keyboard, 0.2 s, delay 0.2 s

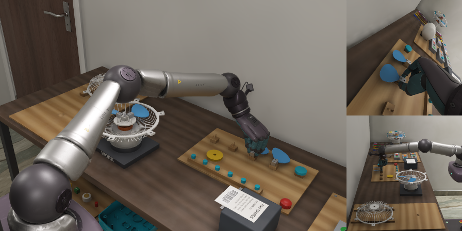R 281 714 969, 0 100 0, 79 0 -61, 2, tips 15 34 124, 16 58 126, 6 44 69, -10 40 62, -21 40 56. Base. Camera 751, 2 52 86, 100 -3 0

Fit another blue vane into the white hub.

> r4 s1 x2 middle 0 0 -2 ring 0 1 -2 little -1 0 -2
